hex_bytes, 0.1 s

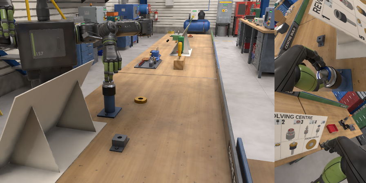R -446 92 900, 0 100 0, 41 0 -91, 96, tips 15 -12 123, 21 106 124, 4 106 125, -13 107 122, -28 104 102. L -128 301 1036, -4 100 -4, -23 4 97, 22, tips 14 -29 124, 24 -66 125, 6 -64 124, -10 -40 66, -21 -39 60. Base. Camera 466, 0 33 94, 100 1 0

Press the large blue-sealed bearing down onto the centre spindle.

8008008008008008000008008008008008008008008008008008008008008008007F97F58177F3787801F478008008007FF7E97FF8008008008008007F3800800800800800800
